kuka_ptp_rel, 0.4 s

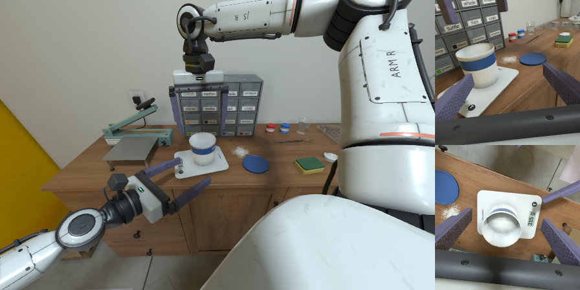R joints -28 137 34 90 -50 86 -121, 459 -333 1015, 1 -1 -100, 56 83 0, 128. L joints 78 15 -98 97 139 -2 118, 416 -241 911, 7 -98 -18, -100 -7 0, 128. Torso joints 254. Camera 131 -64 1240, 56 -59 -58, -72 -69 0

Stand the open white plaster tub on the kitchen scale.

END
